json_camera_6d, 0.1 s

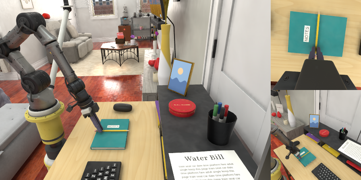R -169 187 864, 35 85 39, -5 43 -90, 6. Camera 562, -5 -90 -43
{"arm": {"position": [-0.169, 0.187, 0.864], "rotation": [0.936, -0.293, -0.196, -0.053, 0.434, -0.899], "gripper": 0.006}}

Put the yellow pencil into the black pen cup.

{"arm": {"position": [-0.169, 0.166, 0.854], "rotation": [0.936, -0.292, -0.196, -0.053, 0.434, -0.899], "gripper": 0.000}}
